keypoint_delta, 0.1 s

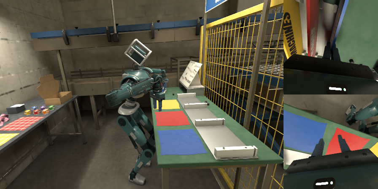R 82 403 929, -1 100 0, -51 -1 86, 46. L 249 505 1804, -1 100 0, 95 1 -32, 5. Base. Camera 559, -2 30 95, 100 7 0

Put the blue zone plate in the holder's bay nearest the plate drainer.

R500500500 L501495500496501501505501498 B500500500
